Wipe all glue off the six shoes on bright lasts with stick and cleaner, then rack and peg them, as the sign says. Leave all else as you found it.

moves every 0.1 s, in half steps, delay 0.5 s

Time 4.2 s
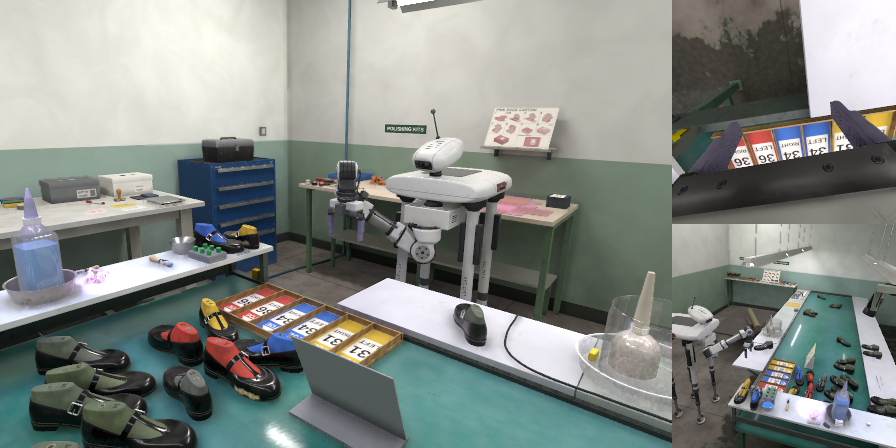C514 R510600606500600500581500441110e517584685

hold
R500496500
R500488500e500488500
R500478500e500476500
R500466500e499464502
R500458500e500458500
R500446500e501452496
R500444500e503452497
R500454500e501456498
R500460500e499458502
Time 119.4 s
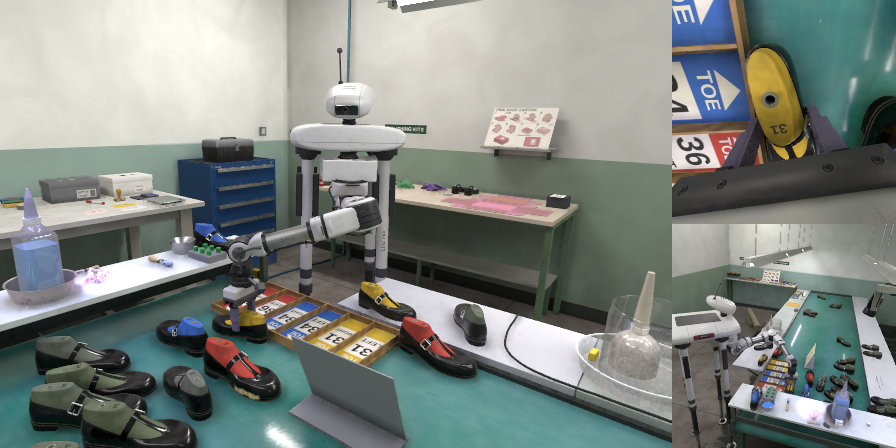C514 R435649534500600500451500413057e522566546

R504428495
R535434468500504500500e535478509
R571452437500506500500
R596480414500506500500
R603496408500508500500
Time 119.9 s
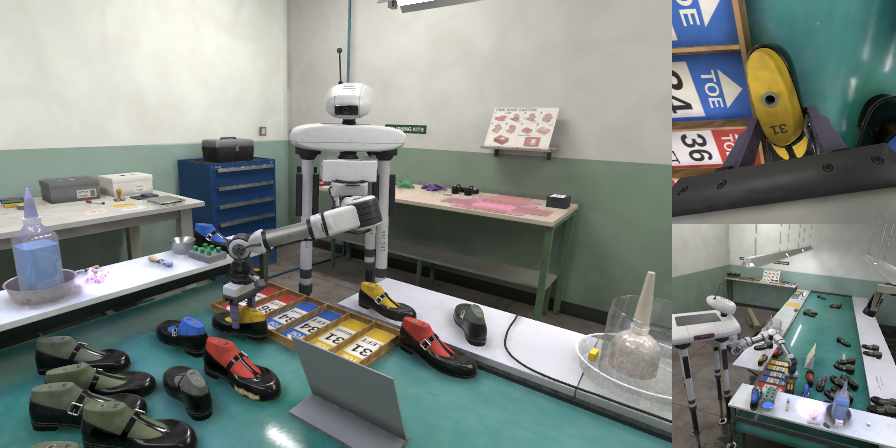C514 R435645534500600500451500413057e522564546

R605508409500508500500
R605510407500508500500
R605510407500508500500
R605508409500508500500
R602508410498508499500
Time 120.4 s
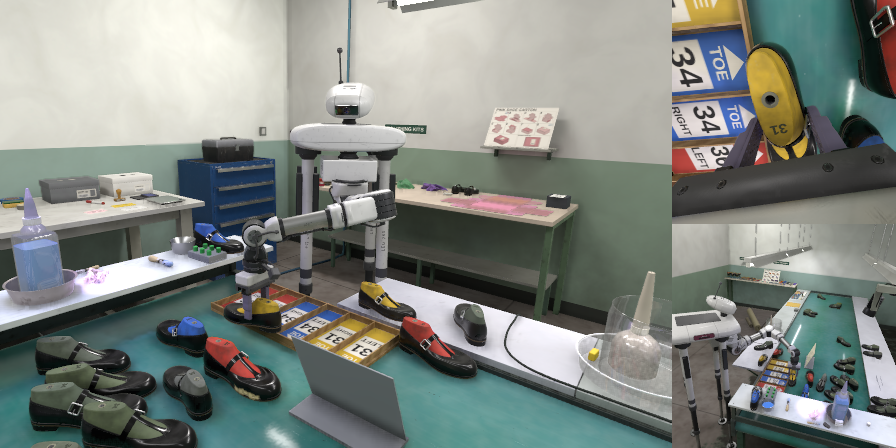C514 R450634521500600500448500415057e533560549

R599508413498508499500
R581506428500506500500
R558502447500504500500
R529500473
hold
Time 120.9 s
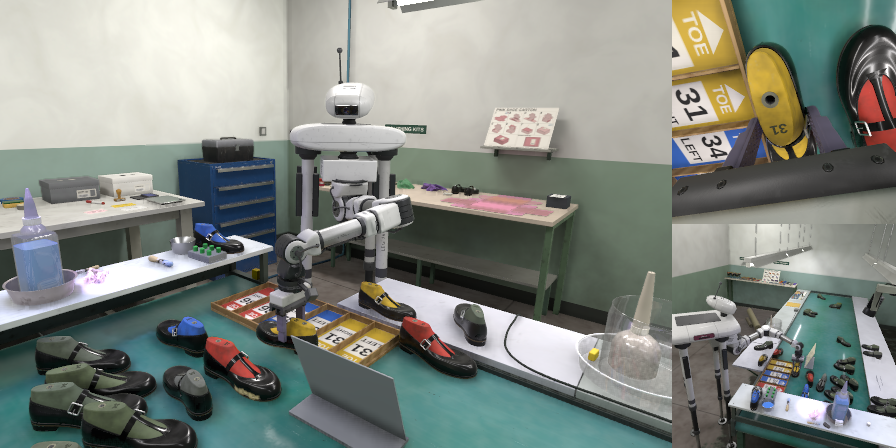C514 R476637497500600500441500419057e546564552

hold
hold
hold
hold
hold
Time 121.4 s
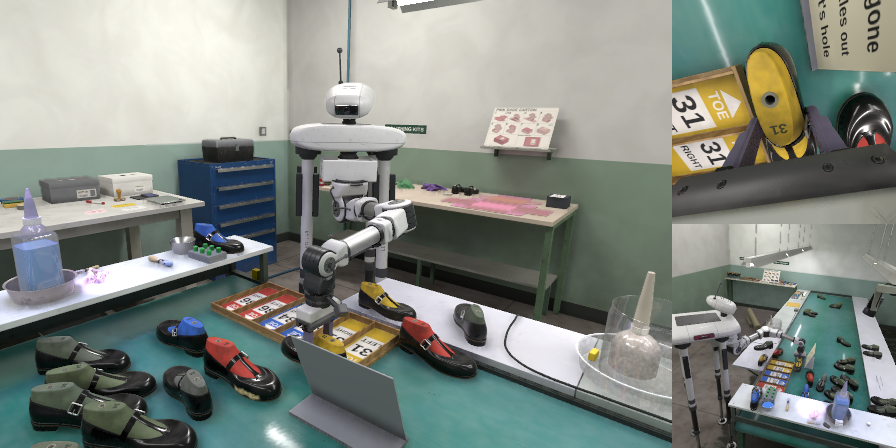C514 R492639482500600500438500422057e548568552

R499496502
hold
hold
hold
R500514500
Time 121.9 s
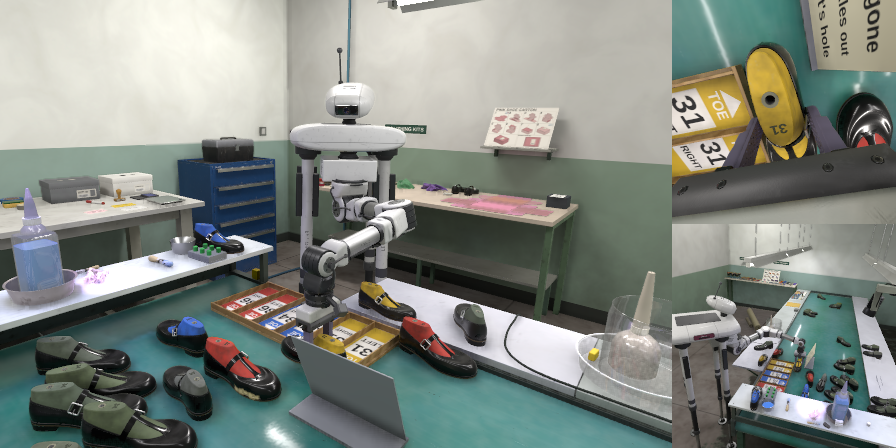C514 R492639482500600500438500422057e548568552

R502534501502500501500
R502546501
R502544501499500502510
R500526500499500502509
hold
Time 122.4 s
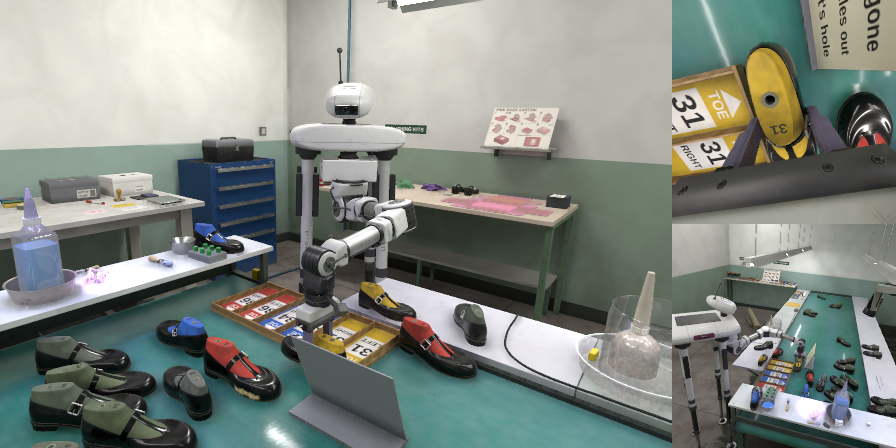C514 R492639483500600500438500422057e548568552

hold
R500498500
hold
hold
hold
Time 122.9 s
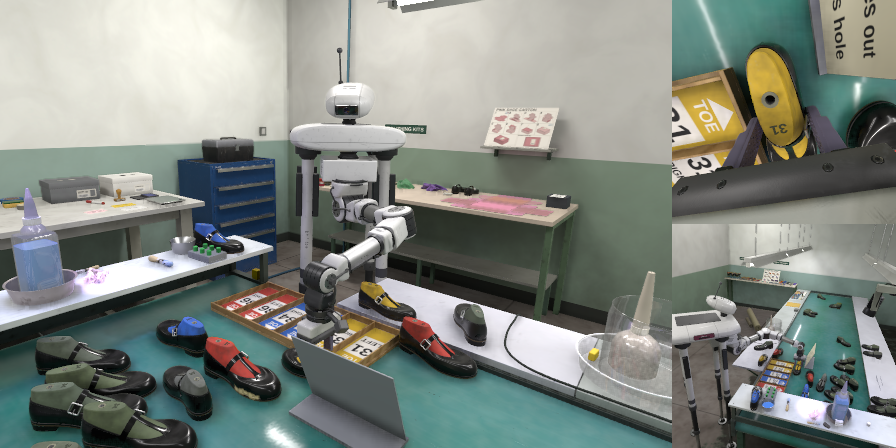C514 R492648483499600501438500422057e549573552

R500464500
R504430501
R526410510500502500500
R552418522500504500509
R584444532500504500500
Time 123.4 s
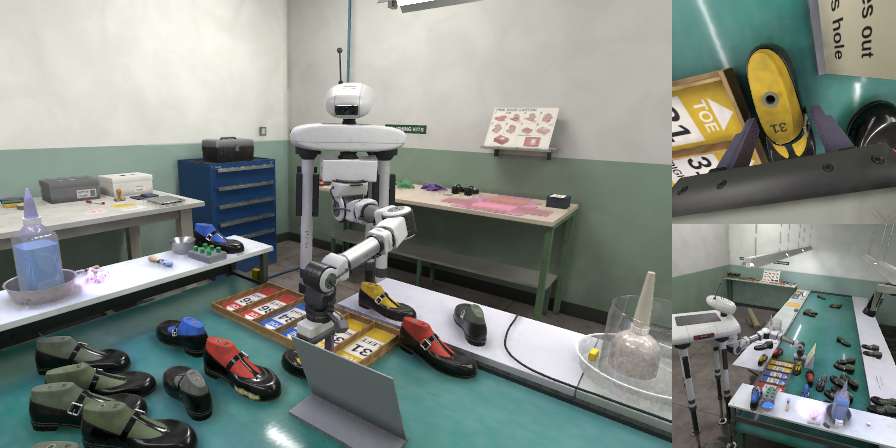C514 R492648482499600501438500422066e548573552

R607472540501506498500
R620496545501506498500
R620504545500506500500
R620506545500506500500
R618506544500506500500
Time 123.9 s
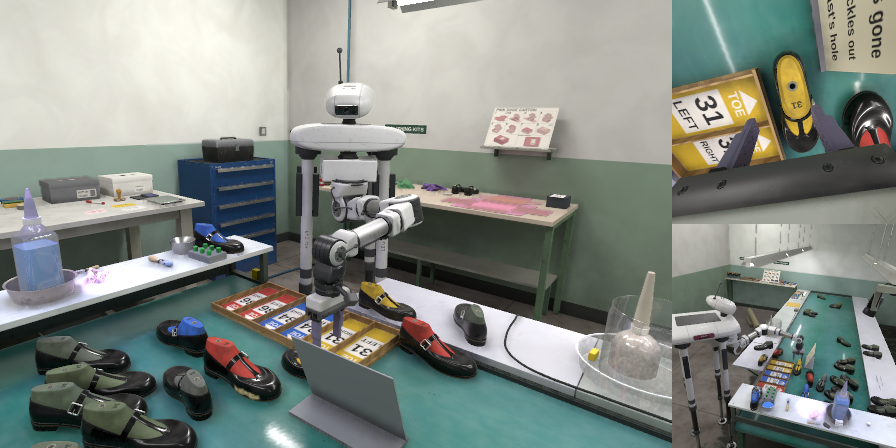C514 R499631485499600500437499423066e553564555

R618508544501506498500
R620508545503508499500e559508571
R618506544502508501500
R610506541500506500500
R588506533
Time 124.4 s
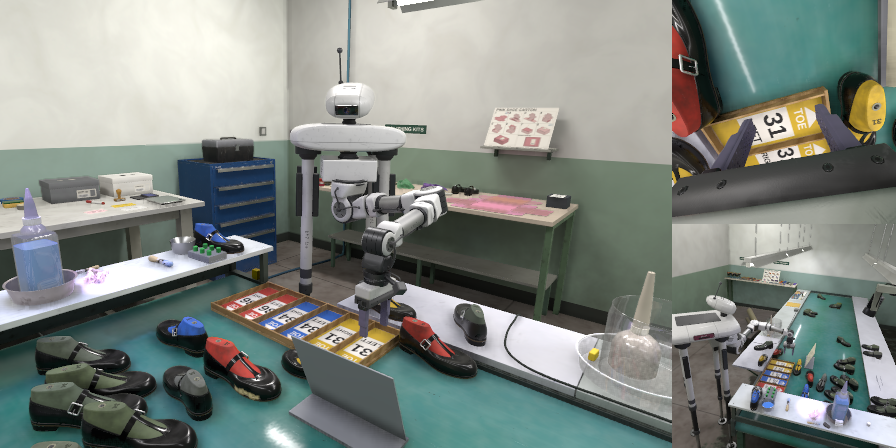C514 R530630496500600500433499426075e575561571

R564504524501502498500
R534502513
hold
R500500500
hold
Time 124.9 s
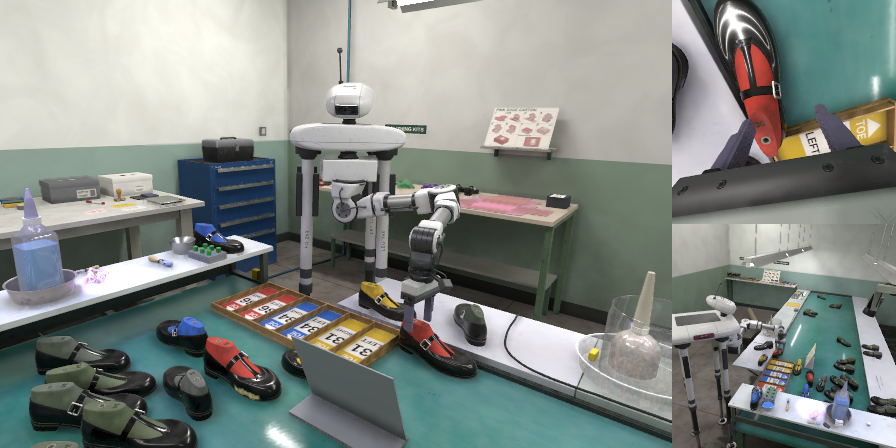C514 R559631507500600500428500430075e590562590

hold
hold
hold
R501500498
hold
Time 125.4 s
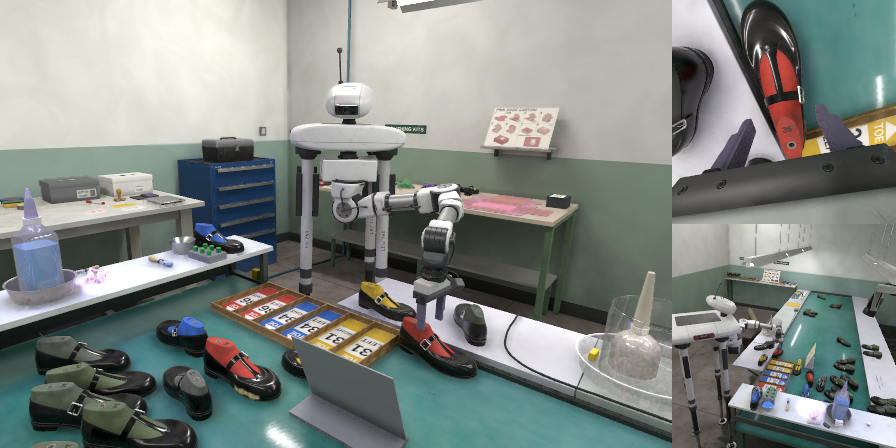C514 R565632509500600500428500431075e593562595

hold
hold
R498532499
R497564497
R497576497
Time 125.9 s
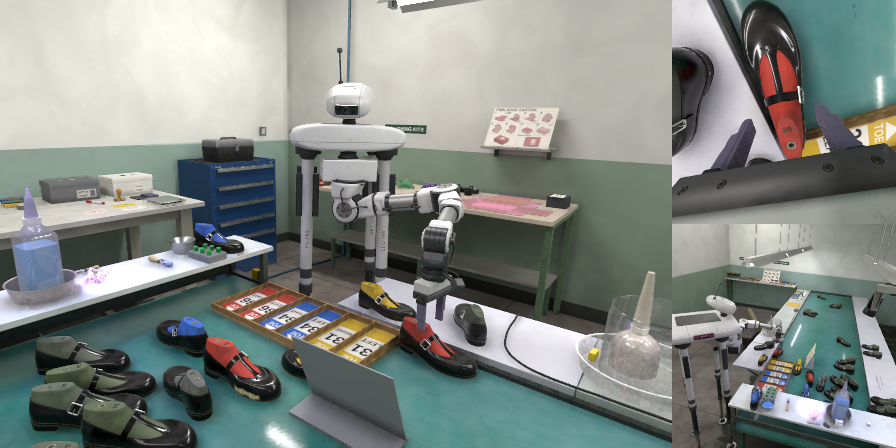C514 R565632509500600500428500431075e593562594

R499564497500500500460
R500540500500500500460
R500520500500500500460
hold
R496502499497502501460
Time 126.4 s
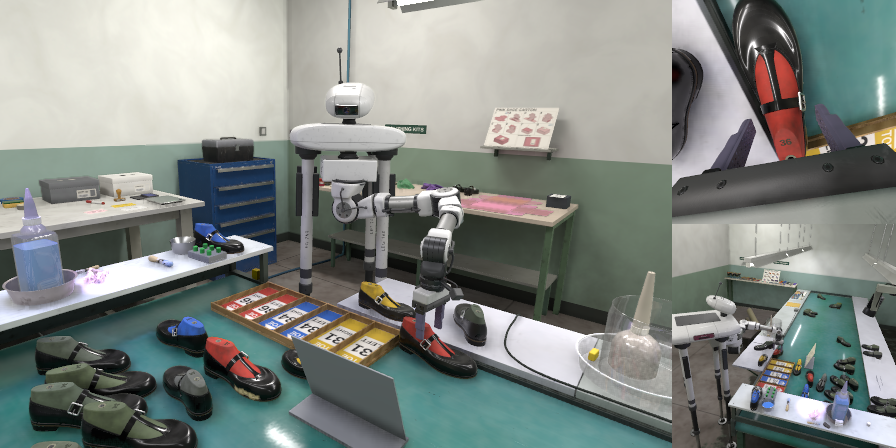C514 R565640508500600500428500431075e593565593

R496502499497502501490
R496502499499500502490
R496502499499500502490
hold
hold
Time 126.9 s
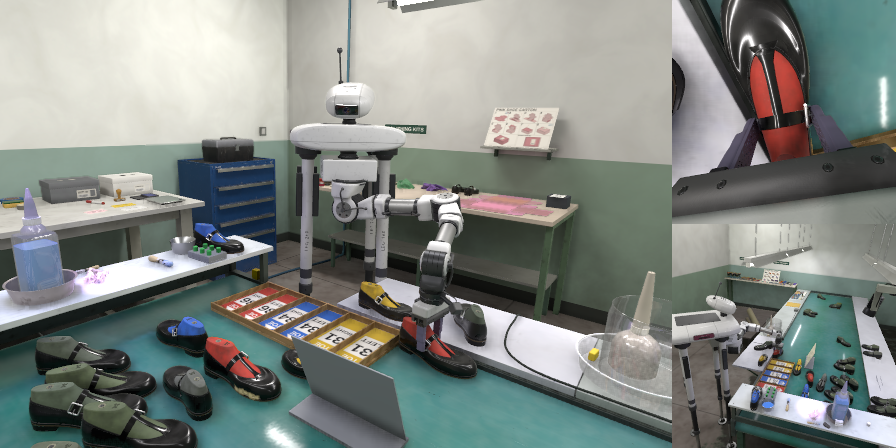C514 R566647508501600501428501430064e593569592

hold
hold
hold
R496488499
R496472499
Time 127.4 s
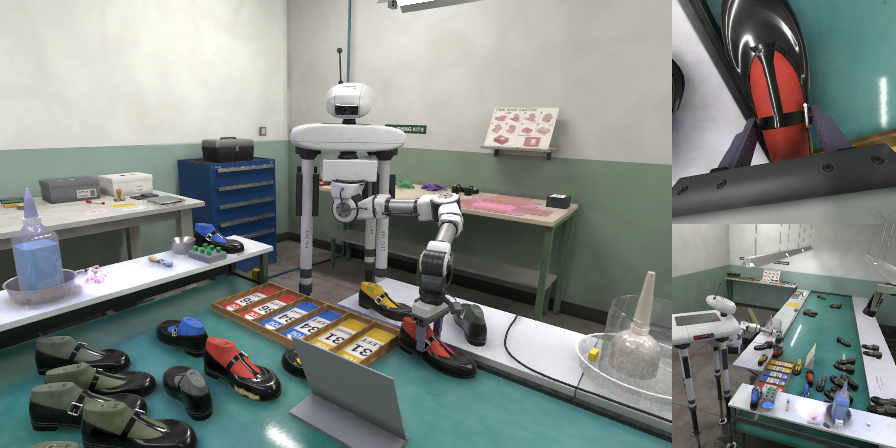C514 R565647508501600501428501431064e593569592

R496444499
R499420502
R500394504
R498380510
R493376531500498500500
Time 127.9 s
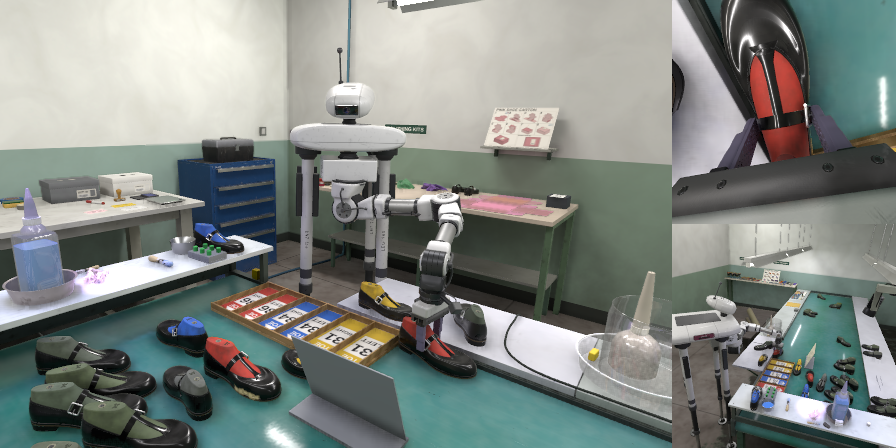C514 R565647508500600500428500431064e593569592

R487390557500496500500
R482418587500496500500e516454577
R476448609500494500500e526486589
R473474622501494498500e530506597
R474488627500492500500e524508601
